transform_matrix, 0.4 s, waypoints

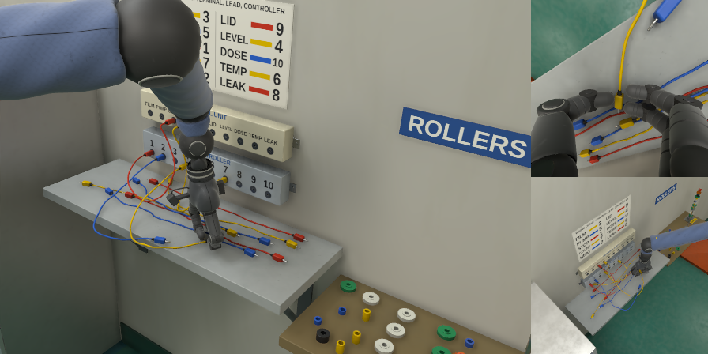R 854 -290 9, 11 -4 -99, 39 92 1, 15, tips 0 -19 158, 15 18 159, -15 18 159. Base. Camera 162 -1105 697, 66 61 -43, 70 -72 5
matrix: -0.914 0.389 0.115 0.854 0.387 0.921 -0.039 -0.290 -0.121 0.009 -0.993 0.009; gripper: 0.015; thumb: 0.000 -0.019 0.158; index: 0.015 0.018 0.159; middle: -0.015 0.018 0.159
base: 0.000 0.000 0.000

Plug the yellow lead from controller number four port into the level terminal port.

matrix: -0.913 0.390 0.117 0.854 0.389 0.921 -0.037 -0.290 -0.122 0.012 -0.992 0.002; gripper: 0.017; thumb: 0.000 -0.021 0.159; index: 0.015 0.019 0.160; middle: -0.015 0.019 0.160
